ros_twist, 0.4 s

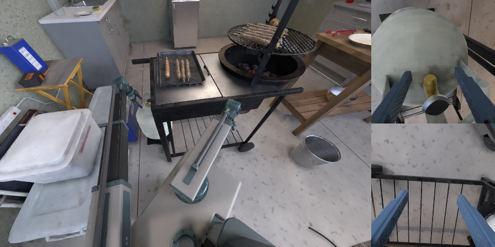R 62 -579 606, 0 0 -100, 72 69 0, 80. L 704 -462 620, 0 -34 -94, 69 -68 25, 71. Camera 3 -63 1298, 34 -50 -80, -83 -56 0

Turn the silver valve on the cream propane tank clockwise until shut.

right_twist: {linear: {x: 0.000, y: 0.000, z: 0.000}, angular: {x: 0.00, y: 0.00, z: 0.00}}
right_gripper: {position: 0.080}
left_twist: {linear: {x: -0.041, y: -0.041, z: 0.000}, angular: {x: -0.01, y: 0.02, z: 0.04}}
left_gripper: {position: 0.071}
